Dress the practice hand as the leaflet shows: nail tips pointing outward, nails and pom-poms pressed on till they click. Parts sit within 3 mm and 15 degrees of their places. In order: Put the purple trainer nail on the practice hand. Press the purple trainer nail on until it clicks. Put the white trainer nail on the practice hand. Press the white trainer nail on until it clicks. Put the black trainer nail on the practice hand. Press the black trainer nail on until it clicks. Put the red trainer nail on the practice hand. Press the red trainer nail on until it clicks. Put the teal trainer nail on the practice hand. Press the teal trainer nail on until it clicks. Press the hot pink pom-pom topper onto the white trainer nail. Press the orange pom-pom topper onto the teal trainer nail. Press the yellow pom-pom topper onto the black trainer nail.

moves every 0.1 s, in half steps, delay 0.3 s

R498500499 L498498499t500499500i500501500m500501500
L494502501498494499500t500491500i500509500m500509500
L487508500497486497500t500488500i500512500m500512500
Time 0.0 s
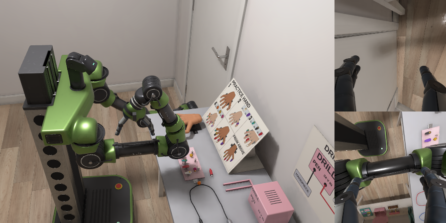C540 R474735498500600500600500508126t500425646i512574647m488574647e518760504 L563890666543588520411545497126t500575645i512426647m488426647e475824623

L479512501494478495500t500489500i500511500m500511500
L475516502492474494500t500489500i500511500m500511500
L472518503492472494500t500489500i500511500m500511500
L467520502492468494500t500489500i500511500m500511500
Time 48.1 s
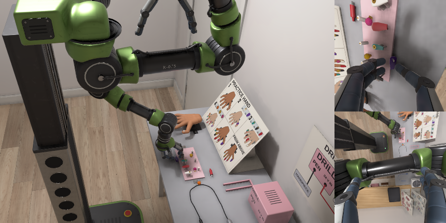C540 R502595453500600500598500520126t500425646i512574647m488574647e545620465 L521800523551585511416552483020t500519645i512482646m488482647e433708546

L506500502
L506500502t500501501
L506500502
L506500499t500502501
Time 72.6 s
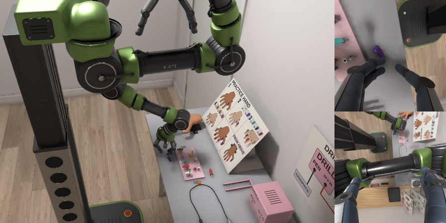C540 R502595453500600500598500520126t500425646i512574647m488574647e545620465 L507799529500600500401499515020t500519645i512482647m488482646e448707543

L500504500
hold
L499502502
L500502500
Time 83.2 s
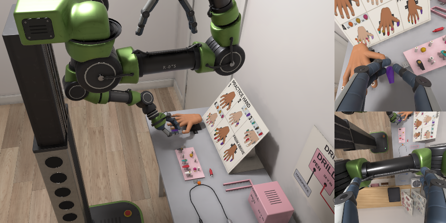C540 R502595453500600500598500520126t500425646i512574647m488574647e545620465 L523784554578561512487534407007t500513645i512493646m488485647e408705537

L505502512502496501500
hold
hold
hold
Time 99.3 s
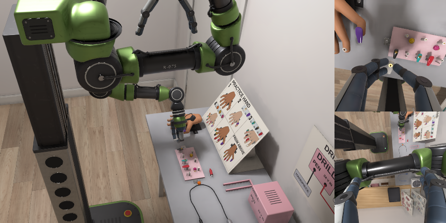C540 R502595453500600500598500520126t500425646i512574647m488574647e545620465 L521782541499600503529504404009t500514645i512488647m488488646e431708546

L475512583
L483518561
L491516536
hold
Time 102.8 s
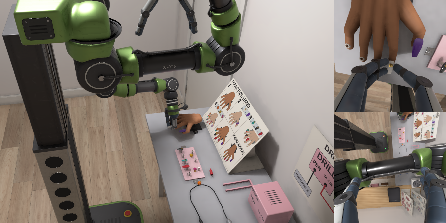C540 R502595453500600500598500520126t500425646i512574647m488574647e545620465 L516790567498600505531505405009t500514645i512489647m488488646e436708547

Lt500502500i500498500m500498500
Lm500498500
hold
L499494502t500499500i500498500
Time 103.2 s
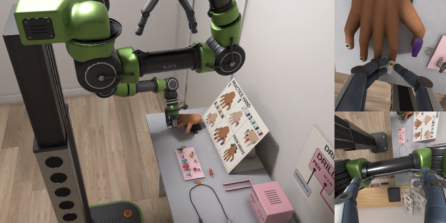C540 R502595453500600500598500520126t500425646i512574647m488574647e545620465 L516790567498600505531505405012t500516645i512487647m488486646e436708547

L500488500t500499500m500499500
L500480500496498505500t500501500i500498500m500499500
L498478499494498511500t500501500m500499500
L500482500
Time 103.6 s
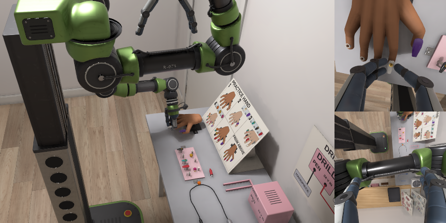C540 R502595453500600500598500520126t500425646i512574647m488574647e545620465 L516790567498600505531505405014t500517645i512485647m488485647e436708547

hold
hold
hold
hold
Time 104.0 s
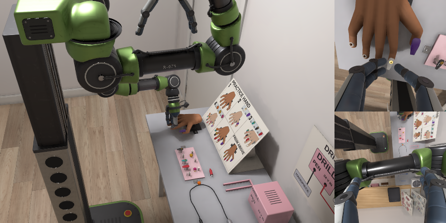C540 R502595453500600500598500520126t500425646i512574647m488574647e545620465 L516787567494600502532504405016t500517645i512484647m488484647e437708548

hold
L498486493494500511500
L499478486489500519500
L503480481487500525500
L501494480487500525500
L500504487488500521500
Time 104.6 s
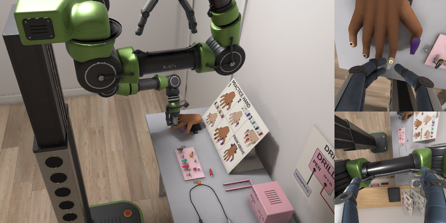C540 R502595453500600500598500520126t500425646i512574647m488574647e545620465 L516786567492600501532504405016t500517645i512484647m488484647e438708549

L498510493492500516500
L497512497
L498514499
L498514499
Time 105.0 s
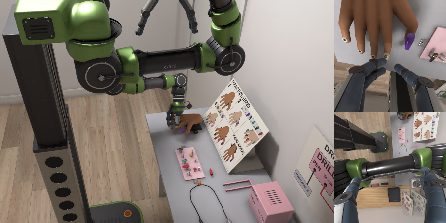C540 R502595453500600500598500520126t500425646i512574647m488574647e545620465 L516784563476597493531501405016t500517645i512484647m488484647e447707552

L498516499
L498520499
L498520499i500499501
L500518497
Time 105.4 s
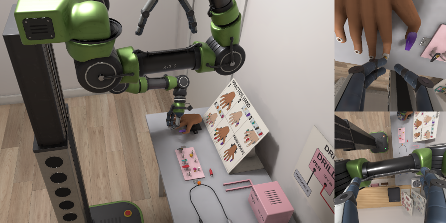C540 R502595453500600500598500520126t500425646i512574647m488574647e545620465 L516786563473596492532501405016t500517645i512484646m488484647e449707553

Li500498503
Li500497504
hold
Li500497505
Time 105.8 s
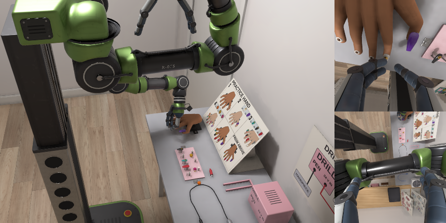C540 R501595453500600500598500520126t500425646i512574647m488574647e545621465 L516787564473596493532502405016t500517645i512485644m488484647e449707553

L501514498
L501502498i500497505
L501488496t500501500i500496505m500499500
L504478483497502497500i500495504
L510470466499502494500
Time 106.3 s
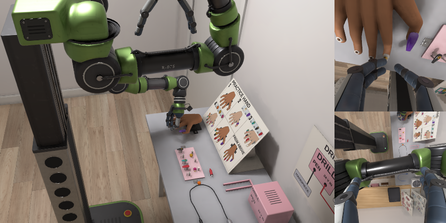C540 R501595453500600500598500520126t500425646i512574647m488574647e545621465 L516787563473596493532502405016t500517645i512485645m488484647e449707553

L516472440504502485500i500500499
L519482417512504476500i500503498
L524494400516504469500i500503497
L527504395517504467500
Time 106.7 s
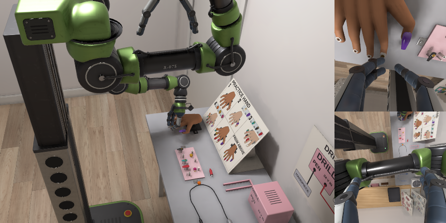C540 R503595454500600500598501520126t500425646i512574647m488574647e545620465 L518783560475597493531501405019t500518645i512480650m488483647e446707551

L527518408512504473500
L523532425507502482500
L519542446
L514542462499500494500
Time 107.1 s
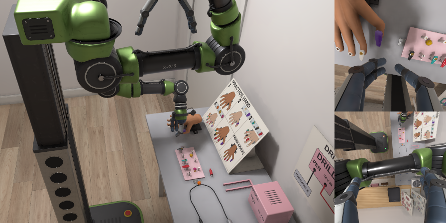C540 R501595453500600500598500520126t500425646i512574647m488574647e545620465 L522782545490599502529505405018t500518645i512483647m488483647e439708547

L506528477
L501514490500500497500
hold
hold
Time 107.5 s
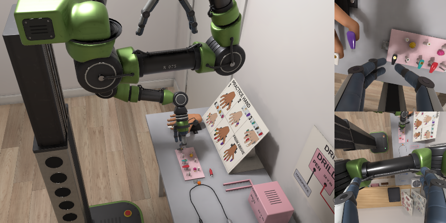C540 R502595453500600500598500520126t500425646i512574647m488574647e545620465 L526789535497600505529506404018t500518645i512483646m488483647e439708546

hold
hold
hold
L498508499500504500500
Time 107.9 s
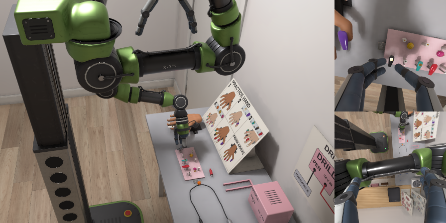C540 R502595453500600500598500520126t500425646i512574647m488574647e545620465 L527790533498600505529505404018t500518645i512483646m488483647e440708546

L500518497500508500500
L500526497500508500500
L500528500498506499500
L500524500498504499500
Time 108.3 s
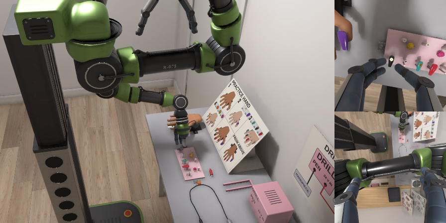C540 R502595453500600500598500520126t500425646i512574647m488574647e545620465 L527791533498600505528505404018t500518645i512483646m488483647e440708546

L499518502
L498510499
L497506500
hold
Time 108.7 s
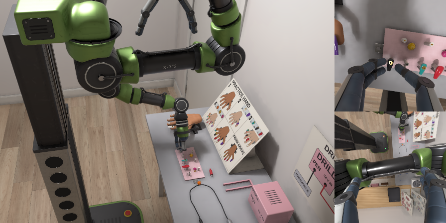C540 R502595453500600500598500520126t500425646i512574647m488574647e545620465 L527796533499600504524505403018t500518645i512483646m488483647e442708546

hold
hold
Lt500496500i500505500m500505500
hold
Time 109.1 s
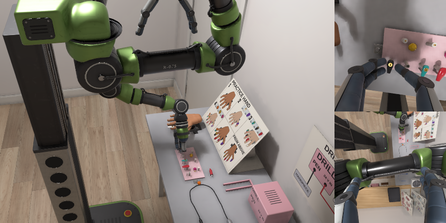C540 R502595453500600500598500520126t500425646i512574647m488574647e545620465 L527797533499600504524505403018t500518645i512483646m488483647e443708546

Lt500496500i500505500m500505500
Lt500495500i500505500m500505500
Lt500501500i500501500m500502500
Lt500497499i500502499m500503499
Lt500495498i500504498m500504498
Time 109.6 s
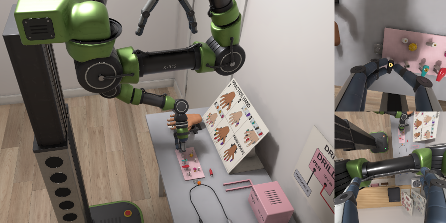C540 R502595453500600500598500520126t500425646i512574647m488574647e545620465 L527797533499600504524505403011t500515645i512487647m488487647e443708546

Lt500494498
Li500505498m500504498
Lt500494498
hold
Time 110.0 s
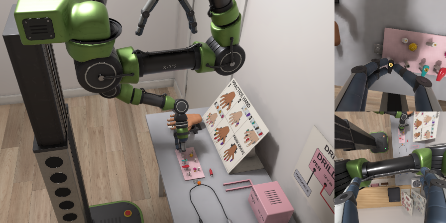C540 R502595453500600500598500520126t500425646i512574647m488574647e545620465 L527797533499600504524505403009t500515646i512488647m488488647e443708546

hold
L498490499
L498478499
L498462499
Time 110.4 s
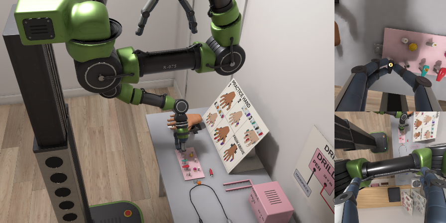C540 R502595453500600500598500520126t500425646i512574647m488574647e545620465 L527797533499600504524505403008t500514645i512488647m488488646e443708546

L497446503
L493434518
L486428538
L474448569500498500500
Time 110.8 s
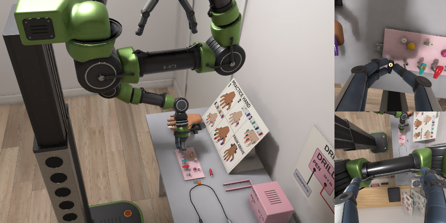C540 R502595453500600500598500520126t500425646i512574647m488574647e545620465 L527794533499600504524505403008t500514645i512488647m488488646e442708546

L465470596502496501500
L458490613502496501500
L457498618502496501500
L457502618
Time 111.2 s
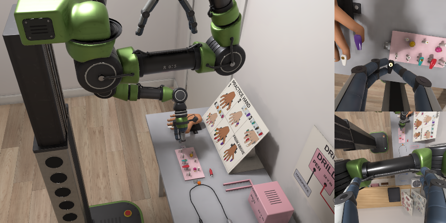C540 R502595453500600500598500520126t500425646i512574647m488574647e545620465 L525783539499600504524504403008t500514645i512488647m488488646e437708546

L457502618502496501500
L459504612
L462506601502496501500
L471512582
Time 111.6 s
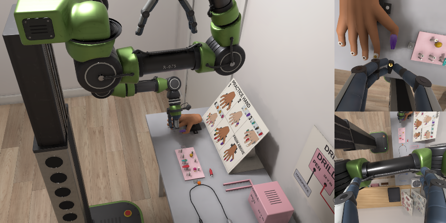C540 R502595453500600500598500520126t500425646i512574647m488574647e545620465 L518782559499600504527504404008t500514645i512488647m488488646e433708546

L479518563
L489514538
hold
hold
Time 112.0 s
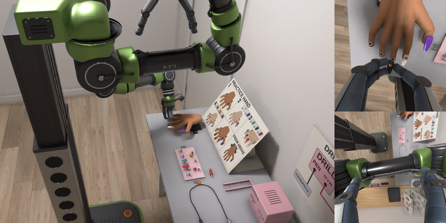C540 R502595453500600500598500520126t500425646i512574647m488574647e545620465 L511783577499600504529504404008t500514645i512488647m488488646e435708547

hold
hold
hold
hold
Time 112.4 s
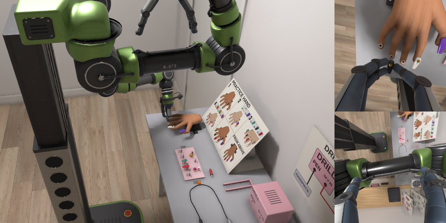C540 R502595454500600500598500520126t500425646i512574647m488574647e545620465 L510785582498600504529505404008t500514645i512488647m488488646e436708549

L502504501
L506510502501498498500
L509512502
L507512501501496498500
L504510501
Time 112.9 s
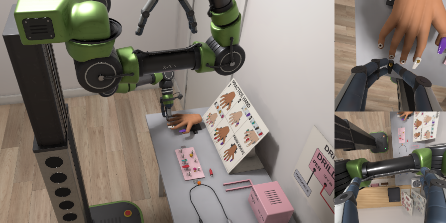C540 R502595453500600500598500520126t500425646i512574647m488574647e545620465 L510785582498600504529505404008t500514645i512488647m488488646e437708549

L500510500
L498508499
L498506499
L498506499
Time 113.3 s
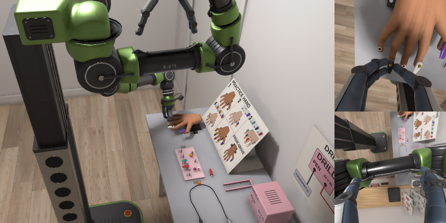C540 R502595454500600500598500520126t500425646i512574647m488574647e545620465 L512788583499600505531505405008t500514645i512488647m488488646e438708550

L498506499
hold
hold
hold
